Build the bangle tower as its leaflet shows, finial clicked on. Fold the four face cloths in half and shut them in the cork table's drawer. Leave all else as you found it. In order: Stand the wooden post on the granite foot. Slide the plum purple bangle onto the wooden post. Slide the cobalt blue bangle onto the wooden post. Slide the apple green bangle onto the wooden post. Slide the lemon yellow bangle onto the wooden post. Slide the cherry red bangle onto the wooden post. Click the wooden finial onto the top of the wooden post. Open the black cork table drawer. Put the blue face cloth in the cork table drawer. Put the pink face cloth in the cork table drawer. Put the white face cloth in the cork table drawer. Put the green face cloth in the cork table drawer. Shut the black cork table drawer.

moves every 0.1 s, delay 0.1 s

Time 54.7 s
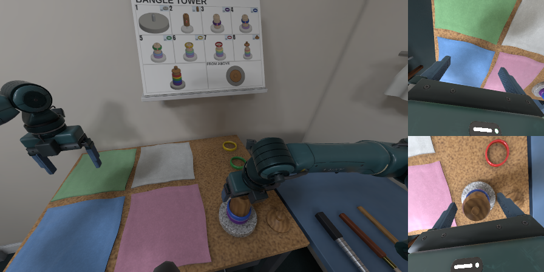C535 R527596321494596528598500521093e605551305 L407584330500600501598500520110e376539261 E488535

R497484537495501499500
R497493542497501499500
R499501544498500499500e490495508
R503506544498500499500e492499506
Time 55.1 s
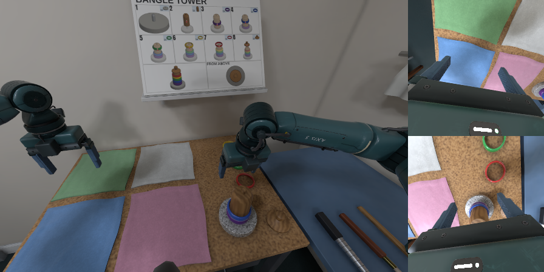C535 R526592338495597522598500521093e601548308 L407584330500600501598500520110e376539261 E488535

R508510543e496503503
R511514541499500500500e496506502
R514517539e498504501
R516520537e499505500
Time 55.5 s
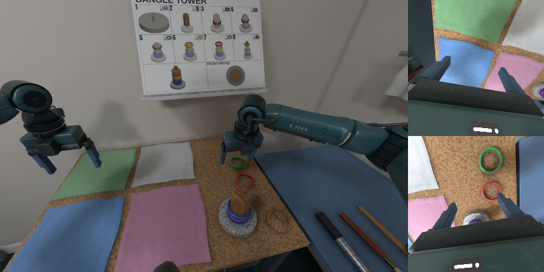C535 R530598355496598519598500521093e598550309 L407584330500600501598500520110e376539261 E488535

R517522536
R516523535
R516526533
R514528530
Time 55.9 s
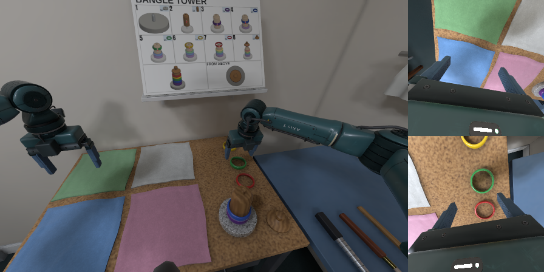C535 R537608370496598520598500521093e596553310 L407584330500600501598500520110e376539261 E488535

R509529521
R504528512
R501523506
R501516503
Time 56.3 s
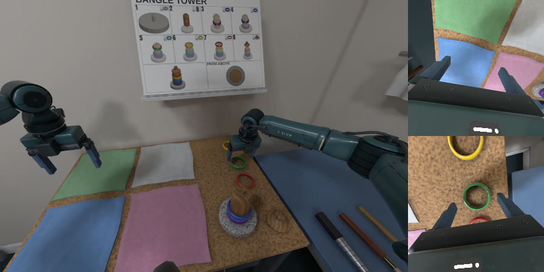C535 R540619376496598520598500521093e593558311 L407584330500600501598500520110e376539261 E488535

R500508501
hold
hold
R500500500
R500503500
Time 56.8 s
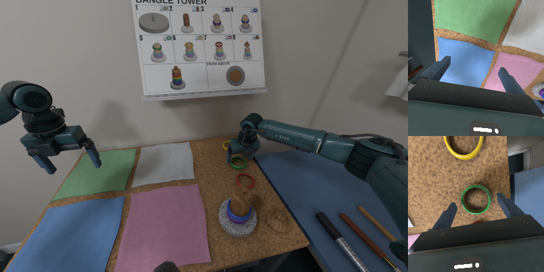C535 R540621377496598520598500521093e593558311 L407584330500600501598500520110e376539261 E488535

R500505500
R499506500
R500506500
R500506500
